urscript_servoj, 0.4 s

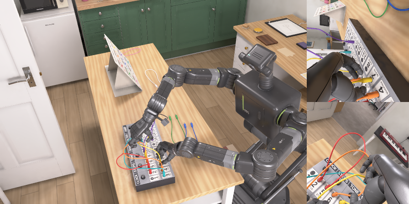R joints 115 21 -92 66 75 -73 48, 694 -109 187, 0 0 -100, 100 -1 0, 32, tips 15 14 109, 15 79 110, 7 43 73, -10 41 65, -22 40 57. L joints 105 21 -97 79 109 -36 -68, 626 -55 91, 58 -17 -80, 27 96 0, 24, tips 15 -27 124, 24 -67 125, 7 -65 125, -10 -40 65, -21 -39 58. Torso joints 177. Base. Camera 1051 780 1213, -34 -70 -63, -87 49 -6
servoj([2.0073, 0.3642, -1.6020, 1.1443, 1.3004, -1.2762, 0.8394]) # right
rq_move(171) # right
set_thumb([0.015, 0.014, 0.109]) # right
set_index([0.015, 0.079, 0.110]) # right
set_middle([0.007, 0.043, 0.073]) # right
set_ring([-0.010, 0.041, 0.065]) # right
set_little([-0.022, 0.040, 0.057]) # right
servoj([1.8385, 0.3586, -1.7007, 1.3754, 1.8971, -0.6274, -1.1840]) # left
rq_move(190) # left
set_thumb([0.015, -0.027, 0.124]) # left
set_index([0.024, -0.067, 0.125]) # left
set_middle([0.007, -0.065, 0.125]) # left
set_ring([-0.010, -0.040, 0.065]) # left
set_little([-0.021, -0.039, 0.058]) # left
set_torso([0.177])
set_base([0.000, 0.000, 0.0000])

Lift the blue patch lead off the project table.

servoj([2.0132, 0.3709, -1.5990, 1.1586, 1.3022, -1.2857, 0.8452]) # right
rq_move(164) # right
set_thumb([0.015, 0.013, 0.109]) # right
set_index([0.016, 0.081, 0.110]) # right
set_middle([0.007, 0.043, 0.074]) # right
set_ring([-0.010, 0.040, 0.066]) # right
set_little([-0.022, 0.040, 0.058]) # right
servoj([1.9008, 0.4185, -1.7164, 1.5066, 1.8534, -0.6224, -1.0719]) # left
rq_move(191) # left
set_thumb([0.015, -0.026, 0.124]) # left
set_index([0.024, -0.066, 0.125]) # left
set_middle([0.006, -0.066, 0.125]) # left
set_ring([-0.009, -0.040, 0.066]) # left
set_little([-0.021, -0.039, 0.060]) # left
set_base([0.000, 0.000, 0.0002])
